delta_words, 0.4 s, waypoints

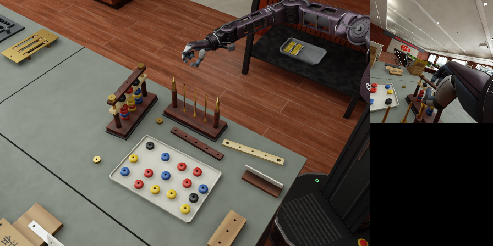R 3 816 1006, -49 70 -52, -78 -62 -11, 8, tips 15 25 90, 15 54 91, 6 37 62, -8 34 55, -18 33 50. Base. Camera 1061, -1 75 66, 100 1 0

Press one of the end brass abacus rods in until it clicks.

R left 41 down 57 near 68 tipaway 22 ccw 14 open 1t500499500i500501500m500500499r500500500l500500499 B500500500
